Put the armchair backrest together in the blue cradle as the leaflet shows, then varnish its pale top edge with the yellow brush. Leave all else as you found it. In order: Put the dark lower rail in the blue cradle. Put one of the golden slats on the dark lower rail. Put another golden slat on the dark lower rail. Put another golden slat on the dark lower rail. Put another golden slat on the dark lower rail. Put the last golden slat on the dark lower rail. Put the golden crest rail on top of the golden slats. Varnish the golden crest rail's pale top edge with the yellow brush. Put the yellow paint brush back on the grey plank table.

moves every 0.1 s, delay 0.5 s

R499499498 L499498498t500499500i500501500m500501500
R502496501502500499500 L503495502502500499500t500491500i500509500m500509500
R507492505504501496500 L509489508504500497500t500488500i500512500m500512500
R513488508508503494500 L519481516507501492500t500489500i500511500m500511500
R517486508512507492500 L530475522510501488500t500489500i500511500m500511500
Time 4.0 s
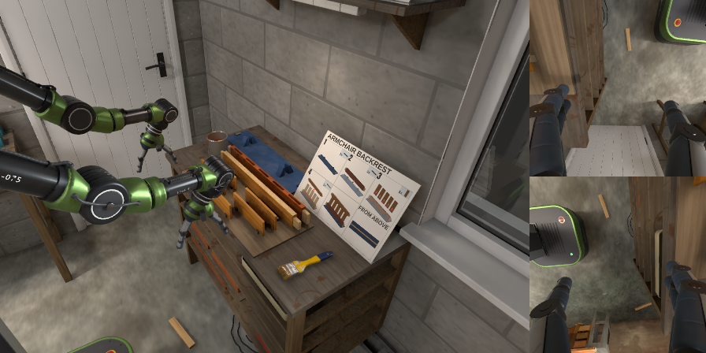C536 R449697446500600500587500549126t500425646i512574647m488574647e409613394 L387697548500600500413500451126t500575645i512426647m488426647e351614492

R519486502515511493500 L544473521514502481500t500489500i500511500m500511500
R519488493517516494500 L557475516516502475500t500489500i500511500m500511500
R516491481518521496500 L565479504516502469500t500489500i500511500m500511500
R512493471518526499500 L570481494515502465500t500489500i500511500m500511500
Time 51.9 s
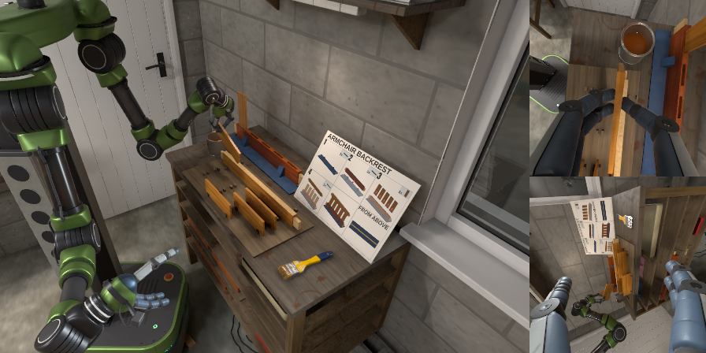C536 R440669384565535568471593479126t500425646i512574647m488574647e367677422 L454666575480591535582496557003t500510645i512490646m488490647e385675551

L524489526519499513500
L525491526519499514500
L525494526518499514500
L525496526518499514500
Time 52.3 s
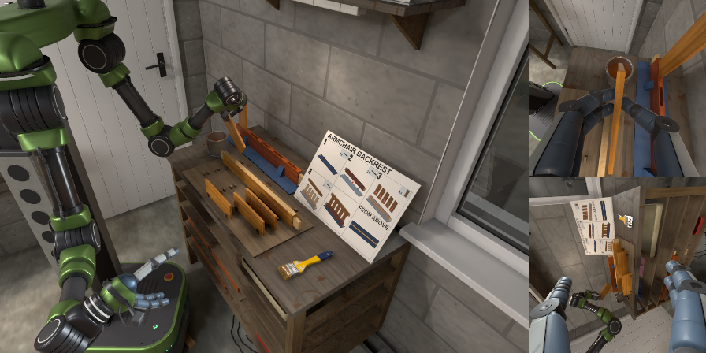C536 R440669384565535568471593479126t500425646i512574647m488574647e367677422 L461659586464576554582498557003t500510645i512490646m488490647e398671551

L526499525518499513500
L526501525519499513500
L526504526519499513500
L525506526519499514500
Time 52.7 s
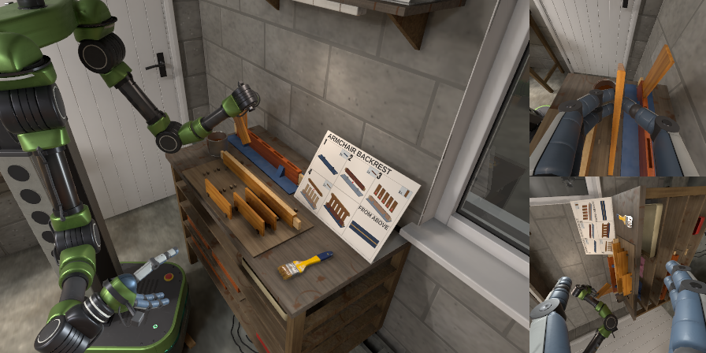C536 R440669384565535568471593479126t500425646i512574647m488574647e367677422 L470655595452555568581499558003t500510645i512490646m488490647e406667551

L524510525518500513500
L522514524516500512500
L515518518511500509500
L508520511506500505500
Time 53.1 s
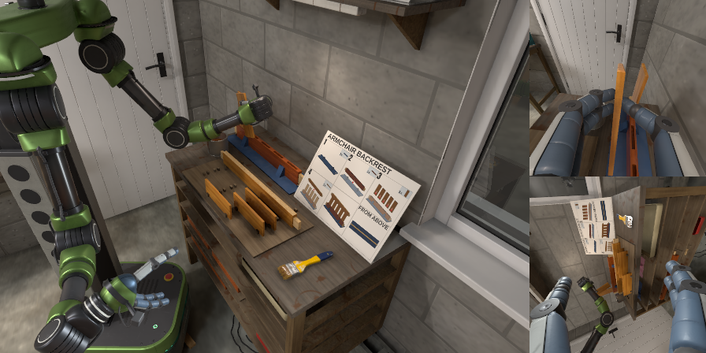C536 R440669384565535568471593479126t500425646i512574647m488574647e367677423 L479654604443530576580500560003t500510645i512490646m488490646e413662552

L502515505
hold
hold
hold
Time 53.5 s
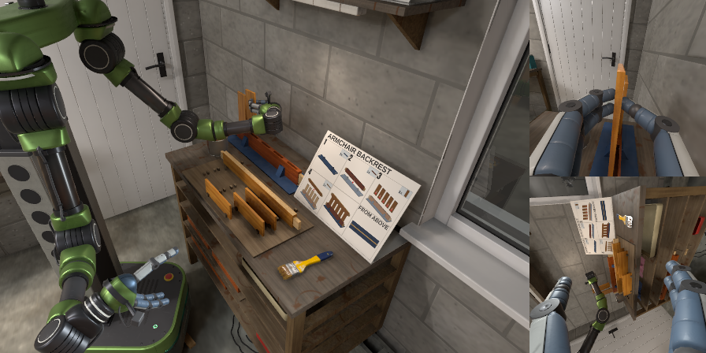C536 R440669384565535568471593479126t500425646i512574647m488574647e367677423 L488658613439503579579500561003t500510645i512490646m488490646e420657555

hold
L499501500500503500500
L499503500499506500500
L498504500
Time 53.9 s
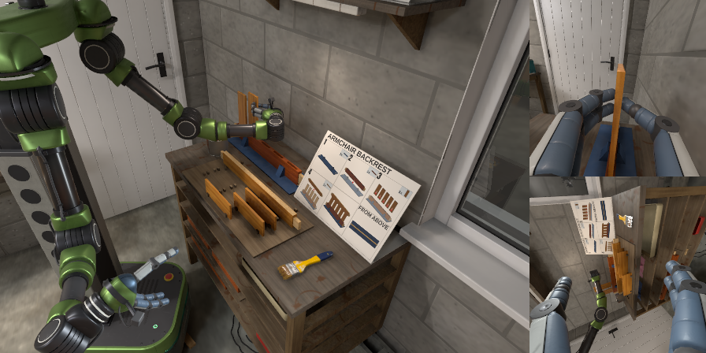C536 R440669384565535568471593479126t500425646i512574647m488574647e367677423 L489662615439499579579500561003t500510645i512490646m488490646e423654556

L498505501i500518492m500520490
L498505501
L499507501
L499508501
L499508501
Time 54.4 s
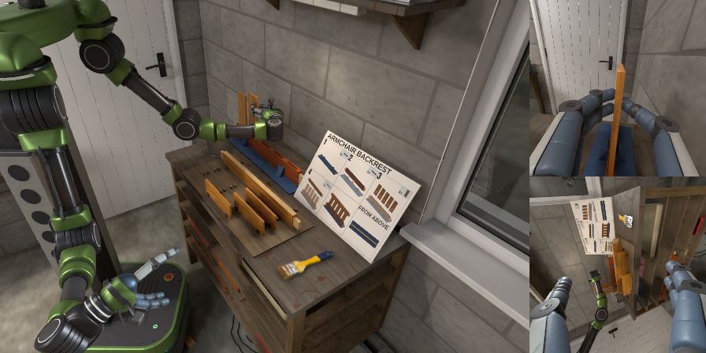C536 R440669384565535568471593479126t500425646i512574647m488574647e367677422 L489663614441499581581500559003t500510645i512490646m488490646e421656556

L498509501
L498510500
L499509500
L499507500
